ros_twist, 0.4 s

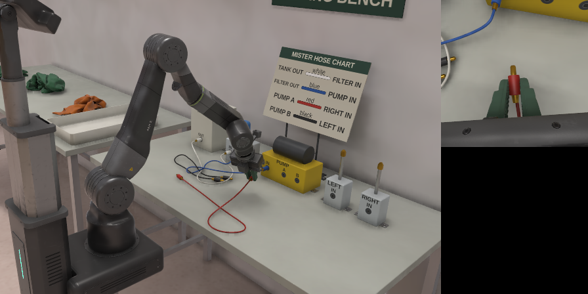R 591 -82 78, 49 16 -86, 30 -96 -1, 14. Base. Camera -522 -1098 774, 64 68 -36, 74 -67 3

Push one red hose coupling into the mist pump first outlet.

twist: {linear: {x: 0.195, y: -0.046, z: -0.049}, angular: {x: 0.00, y: 0.00, z: -0.63}}
gripper: {position: 0.000}
cmd_vel: {linear: {x: 0.000, y: 0.000}, angular: {z: 0.000}}
